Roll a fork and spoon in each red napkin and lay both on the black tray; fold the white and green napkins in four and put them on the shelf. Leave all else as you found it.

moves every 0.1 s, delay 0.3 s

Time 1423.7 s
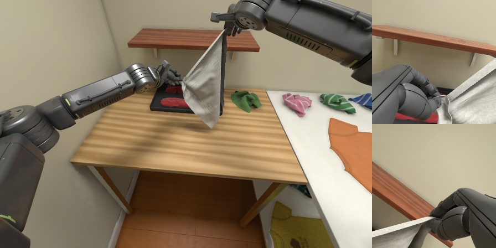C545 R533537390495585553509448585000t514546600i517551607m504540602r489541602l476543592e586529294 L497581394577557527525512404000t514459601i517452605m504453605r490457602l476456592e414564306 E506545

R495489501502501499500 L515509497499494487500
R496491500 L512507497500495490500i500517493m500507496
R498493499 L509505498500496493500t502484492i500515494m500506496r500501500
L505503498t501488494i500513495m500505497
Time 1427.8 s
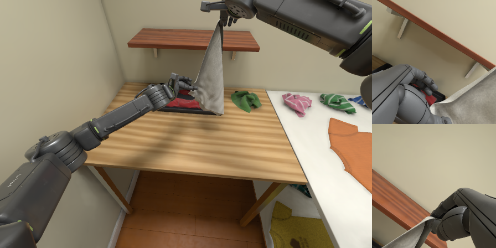C545 R529531392498583555509445583000t515545600i515552607m504540602r489541602l476543592e580526295 L507585393588531537539500408047t513490605i518431605m503431605r489431602l477428592e423582305 E506545

L497503494501500499500
L493507489501499499500
L487513480501498498500
L483518473501497497500
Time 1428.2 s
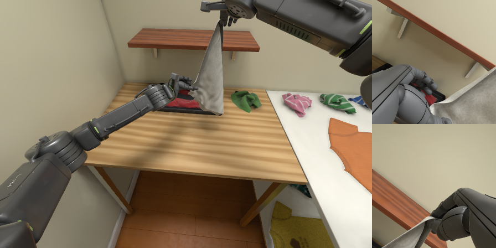C545 R529531392498583555509445583000t515545600i515552607m504540602r489541602l476543592e580526295 L507585393588531537539500408050t513491605i518429605m503429605r489429602l477427592e423582305 E506545

L480522469501497496500e479525475
L479523468502496496500e479524473
L482521471502497497500e482521474
L485516476502497498500
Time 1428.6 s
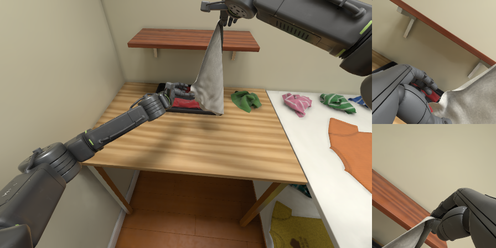C545 R529531392498583555509445583000t515545600i515552607m504540602r489541602l476543592e580526295 L502591385587528540542500409050t513491605i518429605m503429605r489429602l477427592e417590298 E506545

L491510485
hold
hold
hold
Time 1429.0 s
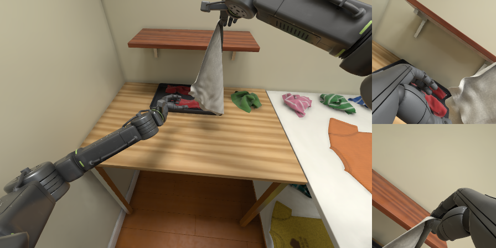C545 R529531392498583555509445583000t515545600i515552607m504540602r489541602l476543592e580526296 L496597377586525544545500411050t513491605i518429605m503429605r489429602l477427592e411596290 E506545

hold
hold
hold
hold
hold
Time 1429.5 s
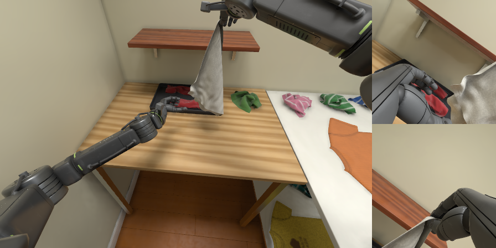C545 R529531392498583555509445583000t515545600i515552607m504540602r489541602l476543592e580526295 L496598377586525544545500411050t513491605i518429605m503429605r489429602l477427592e411597289 E506545

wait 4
L501499499500501500500
L500497505499504501500
L500494511498507503500
L499490519498511505500
L498488523497514507500
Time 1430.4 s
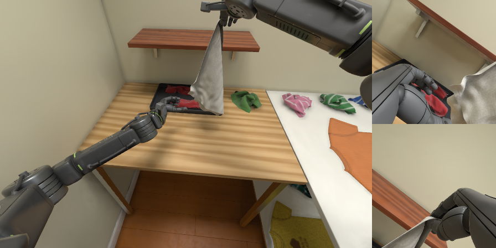C545 R529531392498583555509445583000t515545600i515552607m504540602r489541602l476543592e580526295 L496598377587525543545500410050t513491605i518429605m503429605r489429602l477427592e411596290 E506545

L498486526497516508500
L497486526497516508500
L498487522498515508500
L498489517499512507500
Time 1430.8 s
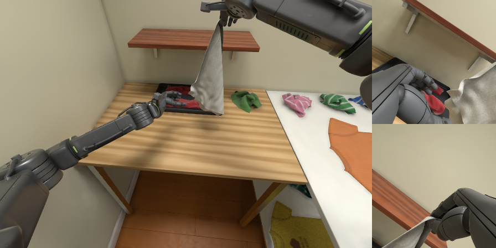C545 R529531392498583555509445583000t515545600i515552607m504540602r489541602l476543592e580526295 L496595384591532528529499404050t513492605i518429605m503429605r489429602l477427592e409582298 E506545

L501493511500509506500
L505496507500507505500
L514500502500505505500
L521502500499505505500
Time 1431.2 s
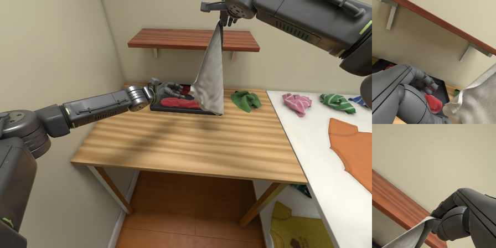C545 R529531392498583555509445583000t515545600i515552607m504540602r489541602l476543592e580526295 L496592391591540512514499401050t513492605i518429605m503429605r489429602l477427592e412559306 E506545

L527505498499504504500
L529504497500504503500
L526504496500503503500
R500499498 L521504496500503502500
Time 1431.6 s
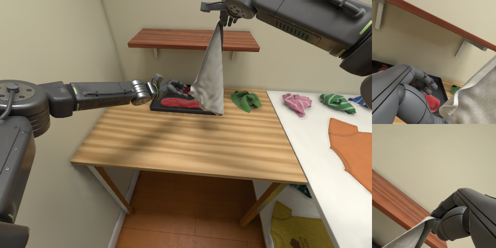C545 R529531392498583555509445583000t515545600i515552607m504540602r489541602l476543592e580526295 L501592392589544506507500400050t513492605i518429605m503429605r489429602l477427592e421548310 E506545

L513502497
hold
hold
hold
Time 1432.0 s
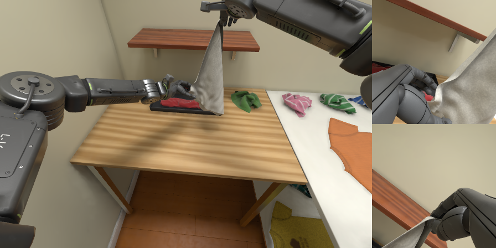C545 R529531392498583555509445583000t515545600i515552607m504540602r489541602l476543592e580526295 L509594391589546503503500400050t513492605i518429605m503429605r489429602l477427592e428547312 E506545

Lt500499500i500501500m500501500r500501500l500501500
Lt500493500i500504500m500502500
Lt500499500i500502500r500502500l500502500
Lt500497500i500502500r500503500l500503500
Lt500489498i500507499m500505499r500506500l500505500
Lt500497500i500504500m500505500r500504500
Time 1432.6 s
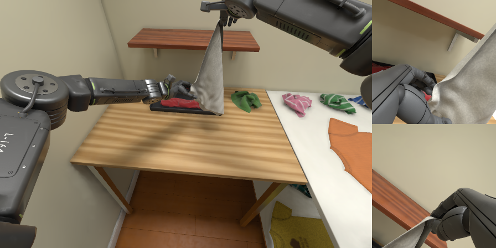C545 R529531392498583555509445583000t515545600i515552607m504540602r489541602l476543592e580526295 L509594391589546503503500400045t513488605i518432605m503431605r489430602l477428592e428547312 E506545

Lt500492499i500505500r500503500
Lt500503500i500500501
Lt500499500i500502500m500502500r500503500l500502500
Lt500499500i500502500m500501500r500504500l500504500
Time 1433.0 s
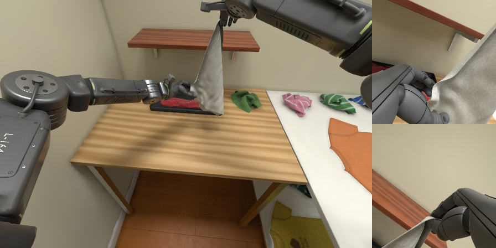C545 R529531392498583555509445583000t515545600i515552607m504540602r489541602l476543592e580526295 L509594391589546503503500400034t513483604i518437605m503435605r489435602l477433592e428547312 E506545

Lt501488498i500507498m500503499
Lt500499500i500502500m500501500
Lt500492498i500506499m500503499r500504500l500504500
Lt499503501i500500501m500501501r500502500l500502500
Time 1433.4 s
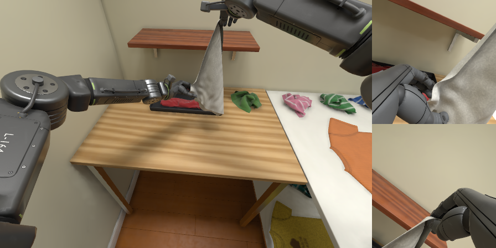C545 R529531392498583555509445583000t515545600i515552607m504540602r489541602l476543592e580526295 L509594391589546503503500400028t513479604i518440605m504437605r489439602l477437592e428547312 E506545

Li500501500m500504500r500503500l500503500
Lt500502501m500500501r500503500l500503500
Lt501490498i500506499m500503499r500505500l500505500
Lt500499500i500501500m500502500r500502500l500501500
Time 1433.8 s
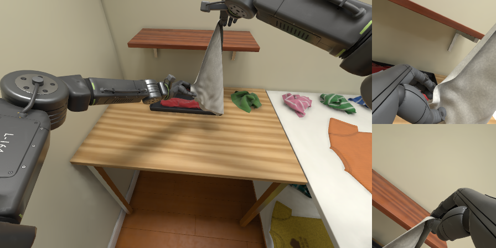C545 R529531392498583555509445583000t515545600i515552607m504540602r489541602l476543592e580526295 L509594391589546503503500400023t513477604i518443605m504440605r489441602l477439592e428547312 E506545

Lt500499500i500503500m500505500r500502500l500502500
hold
Lt500496500i500502500m500501500r500503500l500504500
Lt501484495i500508498m500503499r500504500l500504500
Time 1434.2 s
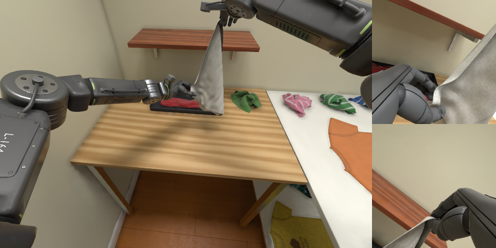C545 R529531392498583555509445583000t515545600i515552607m504540602r489541602l476543592e580526295 L509594391589546503503500400017t513473604i518446605m504442605r489445602l477443592e428547312 E506545

Lt503474489i499513495m500506497l500504500
Lt503479491i499512496r500503500l500503500
Lt502486494m500505499r500503500l499503500
Lt503486493i500511496
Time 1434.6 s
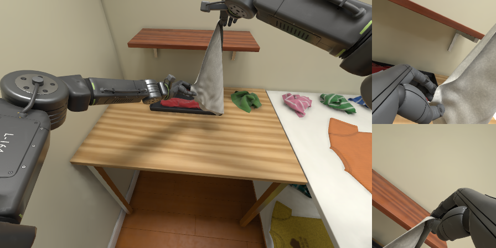C545 R529531392498583555509445583000t515545600i515552607m504540602r489541602l476543592e580526295 L509594391589546503503500400000t513463601i518452604m504447604r489449602l477447592e428547312 E506545

Lt503485492i500513495m500503499r500502500l500502500
L499500497t503484492i499514495m500504499r500502500l500502500
Lr500502500l500502500
Li499514495r500502500l500502500
Lt504484491i500515494m500504498r500502500l500502500
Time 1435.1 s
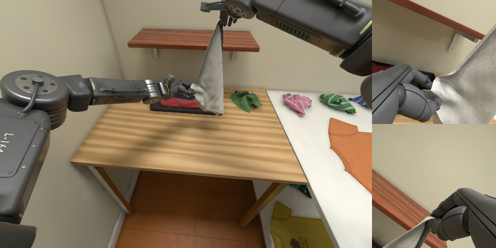C545 R529531392498583555509445583000t515545600i515552607m504540602r489541602l476543592e580526295 L509594391589546503503500400000t513459600i518451604m503452603r489452602l477450592e428547312 E506545

Lt504483491i500516494m500505498r500502500l500502500
hold
hold
Lm501504499r500501500l500501500
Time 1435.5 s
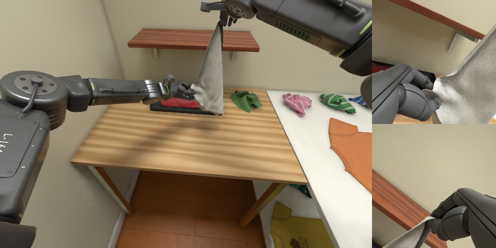C545 R529531392498583555509445583000t515545600i515552607m504540602r489541602l476543592e580526295 L509594391589546503503500400000t513459600i518451605m503453603r489455602l477453592e428547312 E506545

Lt503484491i498516493
Lr500501500l500501500
Lm500504498
Lm500505498r500501500l500501500
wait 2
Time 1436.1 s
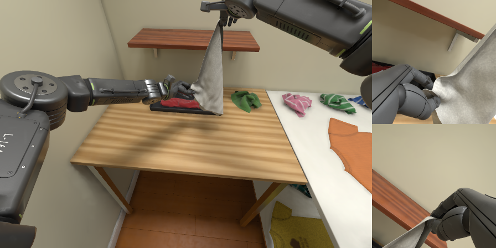C545 R529531392498583555509445583000t515545600i515552607m504540602r489541602l476543592e580526295 L509594391589546503503500400000t513457600i520453605m504453604r489456602l477455592e428547312 E506545

hold
hold
L501499497
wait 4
R502501497 L497497497501500503500
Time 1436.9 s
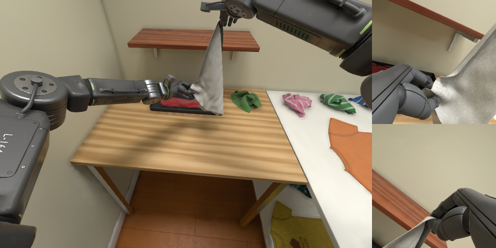C545 R529531392498583555509445583000t515545600i515552607m504540602r489541602l476543592e580526295 L509594391589546503503500400000t513457600i520453605m503454604r489457602l477455592e427547312 E506545

R505503495499500500500 L492494497502501506500
R508505494 L487491496504501508500
R510506492499499501500 L485489496504502510500
R511507492499499501500 L482488496505501512500
R511508491498499501500 L481485496506502513500
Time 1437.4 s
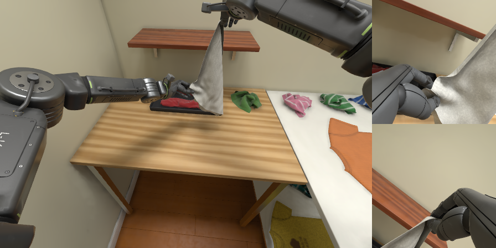C545 R530532391498583555509445583000t515545600i515552607m504540602r489541602l476543592e581526295 L508593391587550503503501400000t513457600i520453605m503454604r489457602l477455592e427545312 E506545

R513509491498499501500 L479485495506501514500
R513510491498499501500 L479485494507501515500
R513511490498499502500 L480484494507501515500
R513512490498499502500 L481484494507501515500
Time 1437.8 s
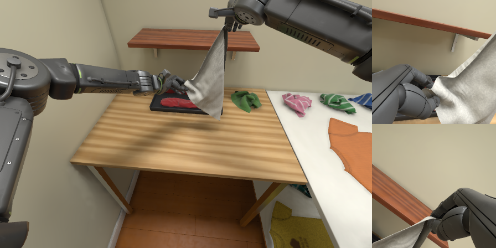C545 R534535389497584553509447584000t515545600i515552607m504540602r489541602l476543592e587528293 L500589390578563505500509400000t513457600i520453605m503454604r489457602l477455592e425534309 E506545

R513512490498499502500 L483484494507501514500t503485492
R512512489498499501500e513503493 L486484493507500514500
R511513489497499501500 L488483492507499514500i496516494
R510515488497499501500 L490482491507499514500m501505498r500501500l500501500
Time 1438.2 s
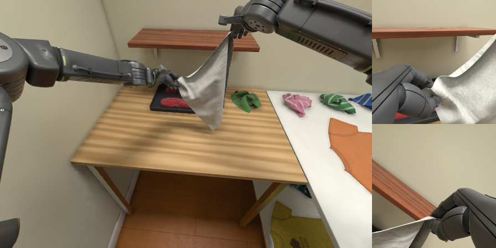C545 R538539386494585552509449586000t515545600i515552607m504540602r489541602l476543592e592531291 L492584389566575511497517402000t513456600i521453605m503454604r489457602l477455592e424524305 E506545

R510517487497499502500 L491480489507498514500t503485491
R511520486497499502500 L492479488507498514500t504484491i497517493
R511522485497499502500 L492478487508498514500m500505498r500501500l500501500e496483488
R511523485497499502500 L493477487508498514500i498517492e494487489
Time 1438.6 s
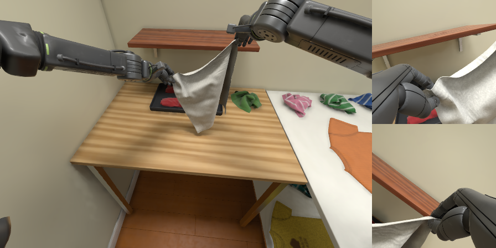C545 R542544383493587549509451587000t515546600i515552607m504540602r489541602l476543592e596531289 L489579387554582517495524403000t512456600i520453606m503455604r489457602l477456592e423519302 E506545

R510524485496500502500 L493477486508497513500t505482490i500519491e491491490
R509523486496500502500 L493478486507497512500m501505498r500501500e492493491
R508521486 L494480487506497511500i497516492e492495492
R507519487497499501500 L495482489506497510500t504483490i495515493m501506497l500501500e493498494
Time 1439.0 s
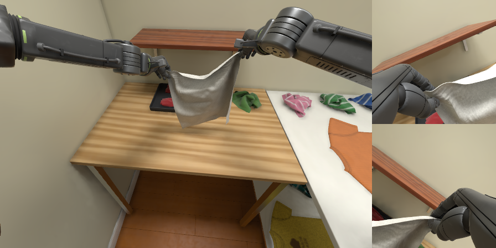C545 R546553378490588546509455589000t515546600i515552607m504540602r489541602l476543592e603536285 L485570383537589528493533406000t512457601i520454606m503455604r489459602l477457592e419512297 E506545

R506516489497499501500 L496485491505498509500e495499496
R505512492 L497489492504498507500e496500498
R503507495 L497493495
L498496497
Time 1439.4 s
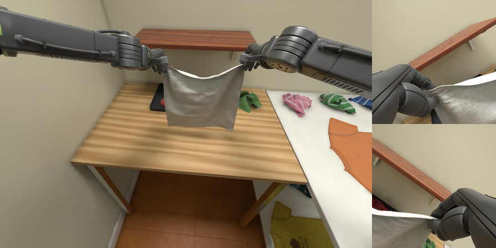C545 R548560373488590542509459591000t515545600i515552607m504540601r489541602l476543592e607539282 L483564380525590536491539408000t512456601i522455605m503454604r489459602l477458592e416511294 E506545

hold
hold
Li494513494
hold
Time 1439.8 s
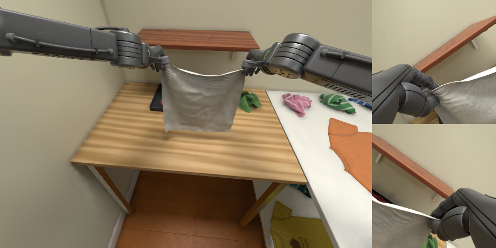C545 R549562372487590541509460591000t515545600i515552607m504540601r489541602l476543592e608540281 L482562379521590538491540409000t512455600i523456605m503452605r489459602l477458592e415511293 E506545

hold
R499500498 L500499499
hold
hold
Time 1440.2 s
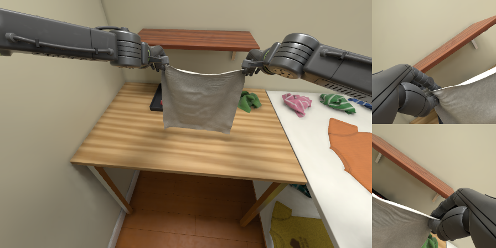C545 R549562372487590541509460591000t515545600i515552607m504540601r489541602l476543592e608540281 L482562379521590538491540409000t512455600i523458604m503452605r489459602l477458592e415510293 E506545

hold
hold
hold
hold
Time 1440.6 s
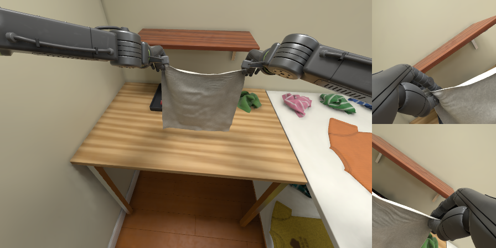C545 R549562372487590541509460591000t515545600i515552607m504540601r489541602l476543592e608540281 L482562379521590538491540409000t512455600i523458604m503452605r489459602l477458592e416510293 E506545

hold
hold
hold
hold
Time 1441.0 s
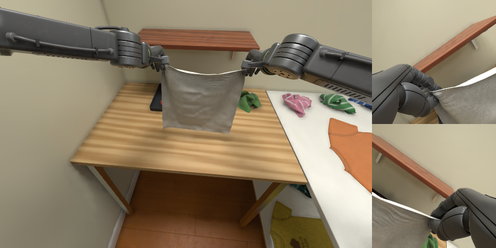C545 R549562372487590541509460591000t515545600i515552607m504540601r489541602l476543592e608540281 L482562379521590538491540409000t512455600i523458604m503452605r489459602l477458592e416510293 E506545

hold
hold
hold
hold
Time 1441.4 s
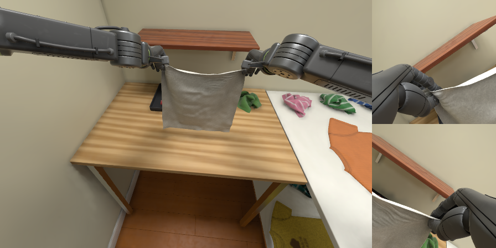C545 R549562372487590541509460591000t515545600i515552607m504540601r489541602l476543592e608540281 L482562379521590538491540409000t512455600i523458604m503452605r489459602l477458592e416510293 E506545

hold
hold
hold
hold
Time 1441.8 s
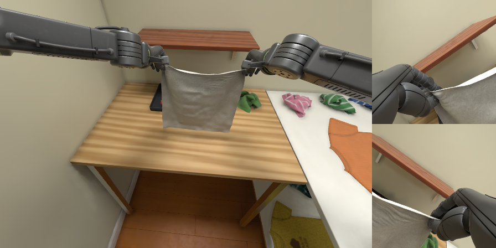C545 R549562372487590541509460591000t515545600i515552607m504540601r489541602l476543592e608540281 L482562379521590538491540409000t512455600i523458604m503452605r489459602l477458592e415510293 E506545

R500501495 L499501496
R499503492 L498504492e493508501
R499506487499500501500 L497507487e488512501
R500507485 L497508484499500500500e484517502
R500509483 L496509483e483519502
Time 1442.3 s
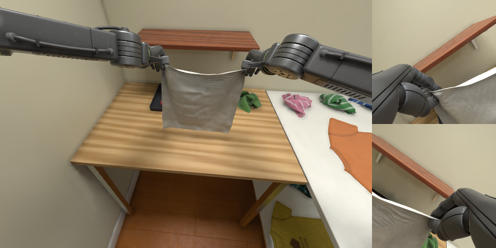C545 R549563372487590541509460591000t515545600i515552607m504540601r489541602l476543592e609541281 L482563379521590538491540409000t512455600i523458604m503452605r489459602l477458592e415511293 E506545

R499510484499500500500 L496510484498501500500e484520502
R499512487498500500500 L497512487e488518503
R500512491 L498513490e492515503
R500513495498500500500 L499513495499500501500e497512505
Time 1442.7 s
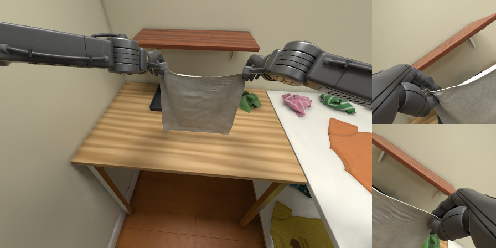C545 R549566367487590541510460591000t515545600i515552607m504540601r489541602l476543592e611542278 L481566374521591537491539408000t512455600i523458604m503452605r489459602l477458592e409517293 E506545

R501514499498500500500 L500515499498500501500e501509506
R501515503497500500500 L501515504498500501500
R501517507 L501517507498500501500
R500518509498500499500 L501517509498499501500
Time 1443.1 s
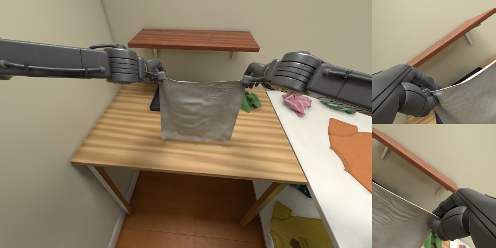C545 R549569364487591539510462592000t515545600i515552607m504540601r489541602l476543592e612543278 L480570371521591536490538408000t512455600i523458604m503452605r489459602l477458592e406521294 E506545

R500518510498500499500 L501518510498499501500
R501517511 L501518511
R501518513499501499500 L501518513499500501500e507517512
R501518516499501499500 L501518515499500501500e509518513
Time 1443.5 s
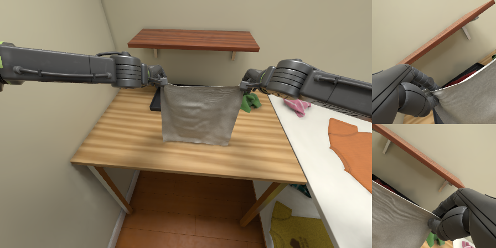C545 R549576367487592536509465593000t515545600i515552607m504540601r489541602l476543592e610546280 L480576374519592533490535407000t512455600i523458604m503452605r489459602l477458592e409524298 E506545

R501518519498501499500 L502518518499500502500
R502518521 L502518521499499501500
R502518522499500499500e486504513 L503518523499499501500
R503518523499500499500 L503518524499499501500
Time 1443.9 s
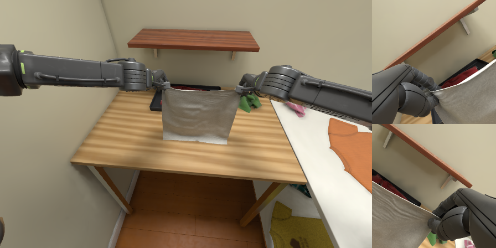C545 R549582371488593535510466594000t515545600i515552607m504540601r489541602l476543592e609548282 L481582378518593531490533406000t512455600i523458604m503452605r489459602l477458592e410528300 E506545

R503518524 L502518524
R502517524500501499500 L502517523500500501500
R502519523500501499500 L502518522
R502519522 L502519522501500501500e522513513
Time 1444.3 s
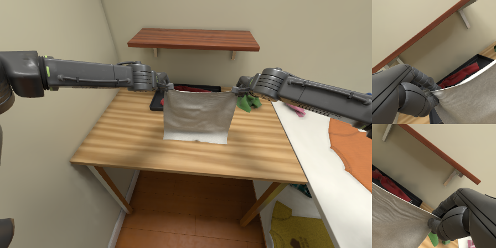C545 R550588379489594532510469594000t515545600i515552607m504540601r489541602l476543592e604549286 L482588386517594530490532406000t512455600i523458604m503452605r489459602l477458592e416532305 E506545

R502519521501500498500 L502519522501499501500
R502520522 L503520522502499501500
R502521522502500498500 L502521522502499501500
R502521523502501499500 L502521523503500501500
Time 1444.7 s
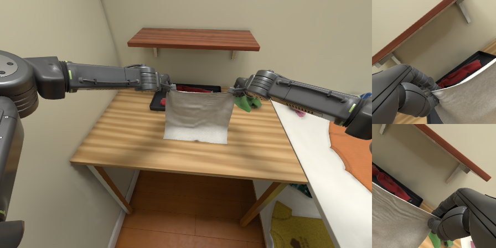C545 R551595388490594532510469595000t515545600i515552607m504540601r489541602l476543592e599552291 L482595395516594529490531405000t512455600i523458604m503452605r489459602l477458592e422536309 E506545

R502521523503501499500 L502521523503500501500
R502520522503501499500 L503521522503500501500
R502520521503501498500 L503519521503499501500e525531507
R502518519503501498500 L502517519503499501500e525530505
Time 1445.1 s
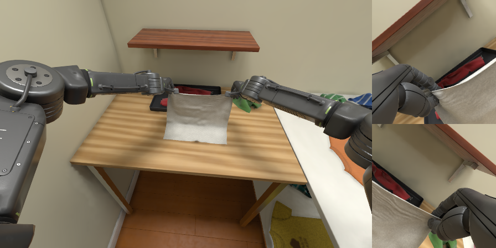C545 R552604397492594533509468594000t515545600i515552607m504540601r489541602l476543592e590559296 L483604404514594531490533406000t512455600i523458604m503452605r489459602l477458592e431545313 E506545

R501516517503500499500 L501516517503499500500e524527502
R501513513503500499500 L501514513503500500500
R501510510 L501510510
L501506505
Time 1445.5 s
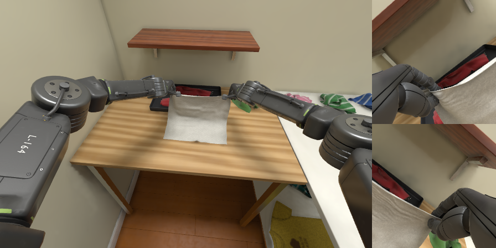C545 R553611405494593536510465593000t515545600i515552607m504540601r489541602l476543592e581563299 L484611412513593534490535407000t512455600i523458604m503452605r489459602l477458592e439554315 E506545

R500502501
hold
L499499497501499500500
hold
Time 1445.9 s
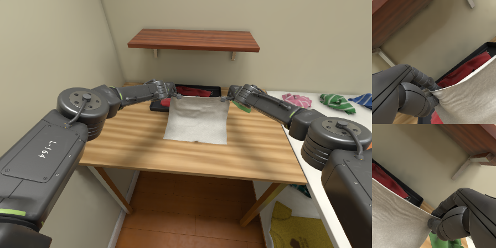C545 R553615409495592538509463592000t515545600i515552607m504540601r489541602l476543592e576566300 L485615416513592536490537408000t512455600i523458604m503452605r489459602l477458592e444559315 E506545

hold
hold
hold
hold
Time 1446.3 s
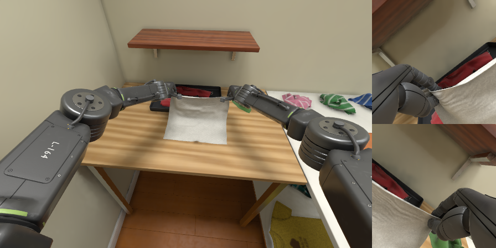C545 R553615409495592538509463592000t515545600i515552607m504540601r489541602l476543592e576566301 L485615416512592537491538408000t512455600i523458604m503452605r489459602l477458592e444559315 E506545

L499499496
R500498496 L499499495
hold
hold
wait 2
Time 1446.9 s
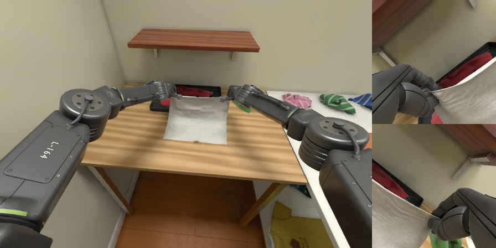C545 R553615409495592538509463592000t515545600i515552607m504540601r489541602l476543592e576566300 L485615416513592537491538408000t512455600i523458604m503452605r489459602l477458592e444559315 E506545

hold
R499501492 L499501491
R498503487501500500500 L498502486
R498504480502500500500 L496503479501500500500
R497505476 L495504475502500500500
R497506473502500500500e523505489 L495506472503501500500e472501496
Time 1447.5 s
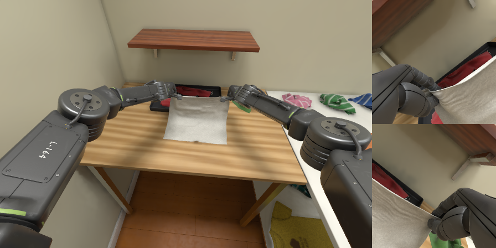C545 R553615408495592538509463592000t515545600i515552607m504540601r489541602l476543592e579566299 L484616415512592537491538408000t512455600i523458604m503452605r489459602l477458592e441558315 E506545

R496507472503500500500e521505490 L495507472
R496508473e519508489 L496507473502501500500
R496508474503500500500e516510489 L496507474502500499500
R497509476 L497508476502500499500
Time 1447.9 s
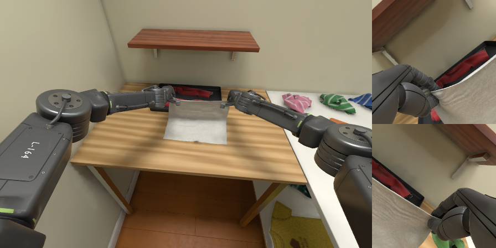C545 R552617400495591540509460591000t515545600i515552607m504540601r489541602l476543592e588568296 L483617407512591539490540409000t512455600i523458604m503452605r489459602l477458592e431558313 E506545

R497510477503500500500 L497510478503500499500
R497512478503500499500 L497512479
R497514479503500499500 L496514480503500500500
R496515480503500500500 L497515480503500500500
